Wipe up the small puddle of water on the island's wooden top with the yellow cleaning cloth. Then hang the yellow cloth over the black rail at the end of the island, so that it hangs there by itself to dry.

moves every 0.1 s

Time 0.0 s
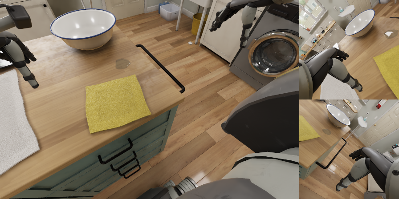C554 R551550339500600500447500585081t513490603i518589604m503590605r489590602l476588586e613483262 L431554309500600500553500415081t513510603i518411604m503410605r489410602l476412586e384528238

hold
R494503501t500503501i500497501m500496500r500496500l500497501e500502507
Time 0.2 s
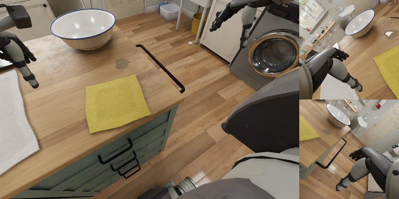C554 R551550339500600500447500585081t513490603i518589604m503589605r489590602l476588586e613483262 L431554309500600500553500415081t513510603i518411604m503410605r489410602l476412586e384528238

R485508503500501500500t500504501i500498501m500499500r500495500l500497502e501506517
R474515505500502500500t500517504i500492503m500495501e498506531
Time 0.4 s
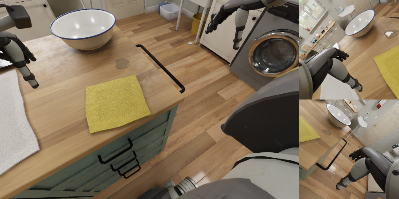C554 R547552340500600500448500586081t513493604i518587605m503588605r490586602l476585587e613484266 L431554309500600500553500415081t513510603i518411604m503410605r489410602l476412586e384528238

R463521507500503500500t500502500i500498500m500498500r500499500l500501500e493506545
R457523506500503500500t500508501i500497501m500498500l500499500e489509554
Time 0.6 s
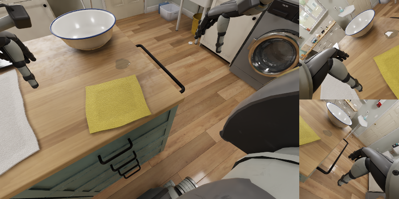C554 R538557341500600500450500587074t512498605i518583606m503585606r490585602l476586587e611485275 L431554309500600500553500415081t513510603i518411604m503410605r489410602l476412586e384528238

R455524505500503500500t501518501i500493502m500495500e487517558
R458521503500503500500t500499500i500499500m500500499e488525554
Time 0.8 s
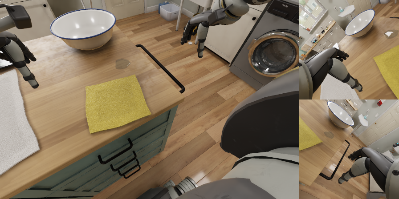C554 R529562342501600500452501588060t513509607i518580607m503583606r490585602l477582589e608489288 L431554309500600500553500415081t513510603i518411604m503410605r489410602l476412586e384528238

R465517501500503501500t500503500i500496500m500498500e488527545
R469514500t500485497i500505498m500502500e487524538
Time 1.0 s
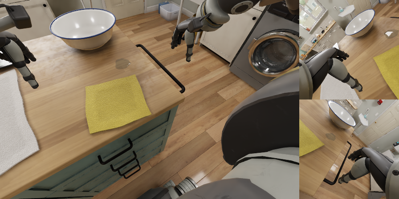C554 R522565342500600499454501589064t513504607i518579606m503583605r490585602l477582589e606494297 L431554309500600500553500415081t513510603i518411604m503410605r489410602l476412586e384528237

R470513498501502500500t500490498i500505499e479514536
R468515498501503500500e468496534
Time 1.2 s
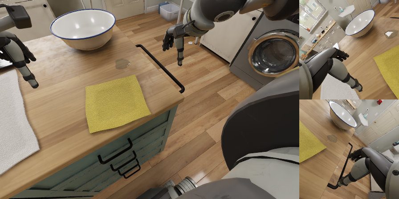C554 R515568342501600500455500589075t513496605i518584606m503584605r490585602l477582589e601498306 L431554309500600500553500415081t513510603i518411604m503410605r489410602l476412586e384528238

R465516497500502500500
R460516495500502501500
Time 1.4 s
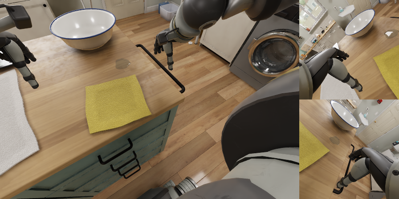C554 R508571341501600500457500590078t513494605i518585606m503584605r490585602l477582589e593494312 L431554309500600500553500415081t513510603i518411604m503410605r489410602l476412586e384528237

R456517492500503501500
R453518490500503500500
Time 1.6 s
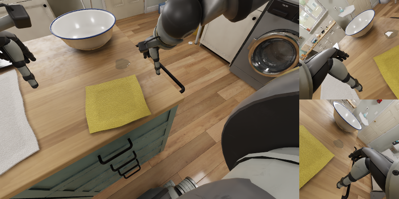C554 R498575339500600500459500591078t513494605i518585606m503584605r490585602l477582589e579490319 L431553309500600500553500415081t513510603i518411604m503410605r489410602l476412586e384528238

R452518489499503500500e440505528 Le500501500
R453517487499503501500e450521527
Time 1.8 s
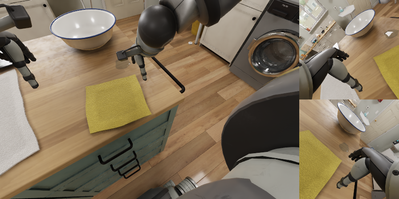C554 R490578338501600500460500592078t513494605i518585606m503584605r490585602l477582589e566490325 L431554309500600500553500415081t513510603i518411604m503410605r489410602l476412586e385528238

R455516485500503501500e454531525
R456514484e456535521
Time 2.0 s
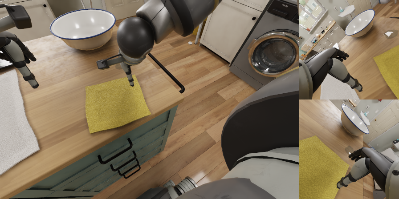C554 R478582334500600500463500593078t513494605i518585606m503584605r490585602l477582589e555497331 L431554309500600500553500415081t513510603i518411604m503410605r489410602l476412586e384528238

R457513484500502500500e458536517
R467510488e468531511
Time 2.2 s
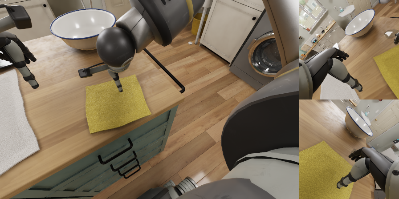C554 R469584330501600500464500593078t513494605i518585606m503584605r490585602l477582589e546504334 L431554309500600500553500415081t513510603i518411604m503410605r489410602l476412586e385528237

R478506491500502501500e480524506
R490503495e491514503
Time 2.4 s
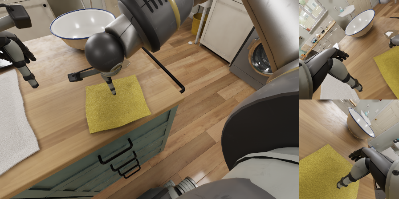C554 R465586329500600500465500594078t513494605i518585606m503584605r490585602l477582589e541510336 L431554309500600500553500415081t513510603i518411604m503410605r489410602l476412586e384528238

hold
hold
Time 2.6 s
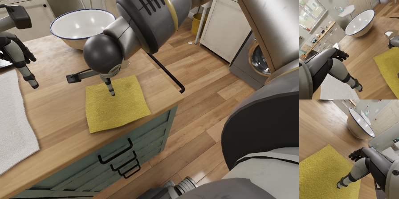C554 R465586329500600500465500594078t513494605i518585606m503584605r490585602l477582589e541511336 L431554309500600500553500415081t513510603i518411604m503410605r489410602l476412586e384528238

R500500501
hold
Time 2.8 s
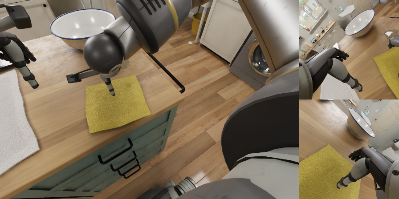C554 R465586329500600500465500594078t513494605i518585606m503584605r490585602l477582589e541511336 L431554309500600500553500415081t513510603i518411604m503410605r489410602l476412586e384528238

R500505500
R501513500
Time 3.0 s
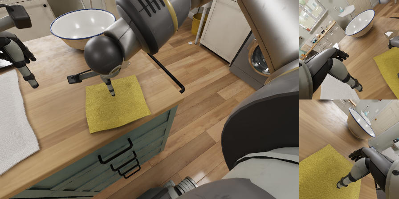C554 R465587329500600500465500594078t513494605i518585606m503584605r490585602l477582589e541511336 L431554309500600500553500415081t513510603i518411604m503410605r489410602l476412586e384528238

R501516500
R500514500
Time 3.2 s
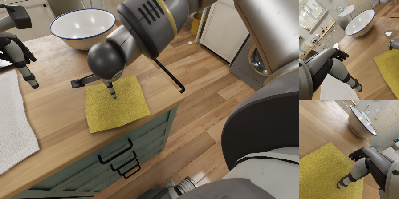C554 R465590329500600500465500594078t513494605i518585606m503584605r490585602l477582589e540513336 L431554309500600500553500415081t513510603i518411604m503410605r489410602l476412586e384528238

R500511499
R500507500
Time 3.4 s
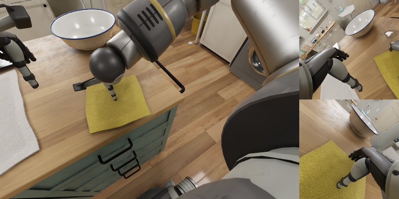C554 R465593328500600500465500594078t513494605i518585606m503584605r490585602l477582589e539515337 L431554309500600500553500415081t513510603i518411604m503410605r489410602l476412586e384528238

R500504500
R500503500
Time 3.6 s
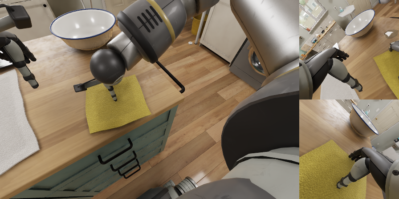C554 R465594328500600500465500594078t513494605i518585606m503584605r490585602l477582589e539515337 L431554309500600500553500415081t513510603i518411604m503410605r489410602l476412586e384528238

R500504500
R500504500
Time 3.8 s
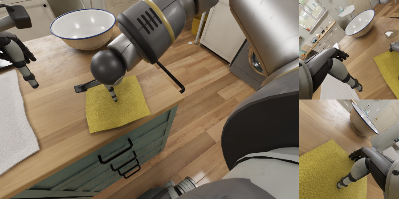C554 R465595329500600500465500594078t513494605i518585606m503584605r490585602l477582589e538515337 L431554309500600500553500415081t513510603i518411604m503410605r489410602l476412586e384528238

R500504500
R500504500
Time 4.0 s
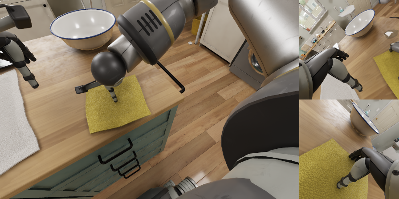C554 R465595329500600500465500594078t513494605i518585606m503584605r490585602l477582589e538516337 L431554309500600500553500415081t513510603i518411604m503410605r489410602l476412586e384528238

R500504500
R500504500
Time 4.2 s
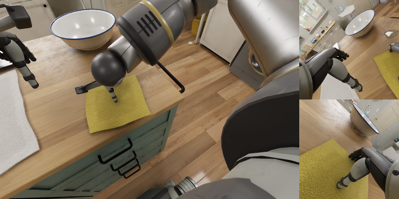C554 R465595329499600500465500594078t512494605i518585606m503584605r490585602l477582589e538516337 L431554309500600500553500415081t513510603i518411604m503410605r489410602l476412586e384528238

hold
Rt500501500m500499500r500499500l500498501
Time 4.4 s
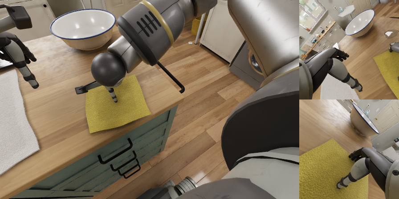C554 R465596329499600500465500594078t512494604i518584606m503584605r490585602l477582589e538516337 L431554309500600500553500415081t513510603i518411604m503410605r489410602l476412586e384528238

Rt500505500i500496500m500496500r500496500l500495502
Rm500495500r500495500l500495502
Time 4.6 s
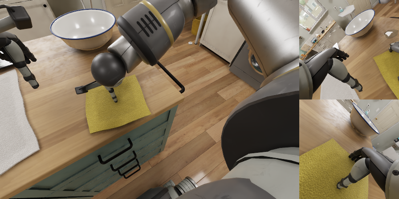C554 R465596329499600500465499594077t512494604i518583605m503583605r490583602l477578591e538516337 L431554309500600500553500415081t513510603i518411604m503410605r489410602l476412586e384528238

Rt501506500i500496500m500495500r500495500l500495502
Rt501507500i500495500m500494500r500495500l500495501
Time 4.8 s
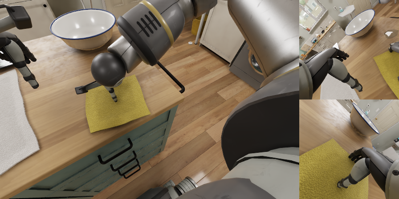C554 R465596329499600500465499594073t512496604i517582605m503581605r490580602l477574592e538516337 L431554309500600500553500415081t513510603i518411604m503410605r489410602l476412586e384528238

Rt501507500i500495500m500494500r500495500l500496500
Rt500508500i500495500m500494500r500495500
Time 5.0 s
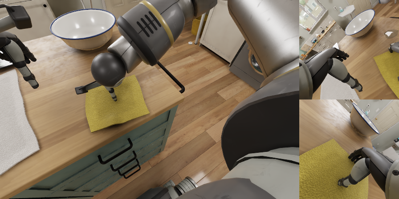C554 R465596329499600500465499594066t513500604i517580605m503578605r490576602l477571592e538516337 L431554309500600500553500415081t513510603i518411604m503410605r489410602l476412586e384528238

Rt500507500i500494500m500494500r500495500l500497499
Rt500507501i500494501m500495501r500495500l500496500
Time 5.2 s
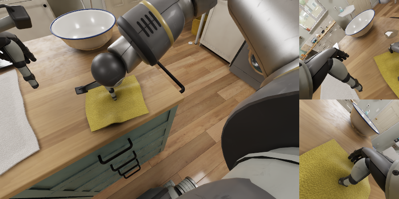C554 R465596329499600500465499594061t512503604i517577605m503575605r490573602l477569592e538516337 L431554309500600500553500415081t513510603i518411604m503410605r489410602l476412586e384528238

Rt500508501i500494501m500495501r500495500l500495500
Ri500494500m500495500r500495500l500495500
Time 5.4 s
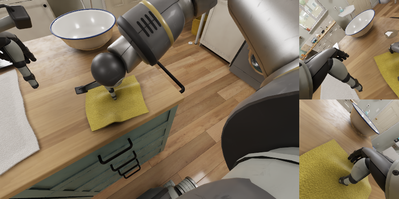C554 R465595329499600500465499594058t512504604i517576606m503574605r490571602l477567592e538516337 L431554309500600500553500415081t513510603i518411604m503410605r489410602l476412586e384528238

Rt500505500i500496500m500495500r500495500l500495500
Ri500496500m500495500r500495500l500495500
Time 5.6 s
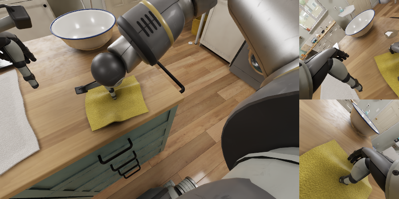C554 R465595329499600500465499594054t512506605i517573605m503571605r490568602l477564592e538516337 L431554309500600500553500415081t513510603i518411604m503410605r489410602l476412586e384528238

Rt500504500i500495500m500495500r500495500l500495500
Rt500505500m500495500r500495500l500495500
